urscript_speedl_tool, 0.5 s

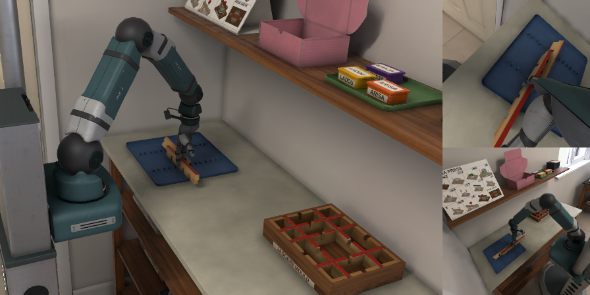R -72 832 1639, 19 80 -57, -25 60 76, 96, tips 15 -36 106, 24 130 106, 1 130 106. Base. Camera 908, 2 42 91, 100 -5 0

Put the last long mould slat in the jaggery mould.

speedl(in_tool([-0.001, -0.078, -0.072, 0.00, 0.07, 0.09]), a=5)
rq_move(0)
set_thumb([0.000, 0.000, 0.000])
set_index([-0.007, 0.000, 0.002])
set_middle([0.006, 0.000, 0.005])
set_base([0.000, 0.000, 0.000])
